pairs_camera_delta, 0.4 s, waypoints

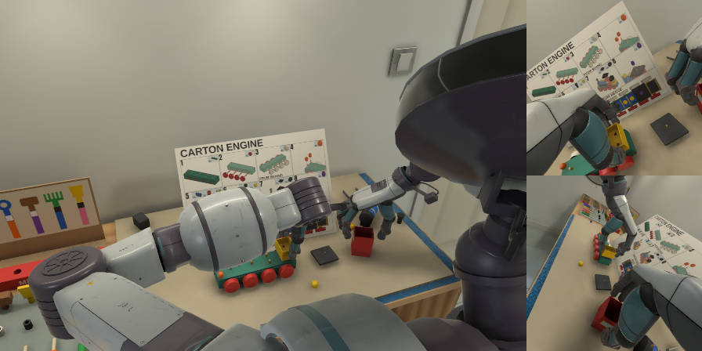R 271 150 1112, -2 83 56, -99 -10 11, 67, tips 21 14 153, 33 102 155, 9 102 155. L 59 171 1056, -2 83 56, 38 53 -76, 45, tips 22 -24 153, 34 -89 154, 9 -90 154. Base. Camera 822, 2 -83 -56

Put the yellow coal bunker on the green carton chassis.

R: position x=+0 y=+3 z=+2 rotation rx=+0.0 ry=+0.0 rz=+0.0 grip=-1 thumb thumb_x=+0 thumb_y=+0 thumb_z=+0 index index_x=+0 index_y=+0 index_z=+0 middle middle_x=+0 middle_y=+0 middle_z=+0 | L: position x=+0 y=+8 z=+5 grip=-15 thumb thumb_x=+1 thumb_y=-8 thumb_z=-1 index index_x=+0 index_y=+5 index_z=-1 middle middle_x=+0 middle_y=+4 middle_z=-1 | base forward=+0 left=+0 turn_left=+0.0
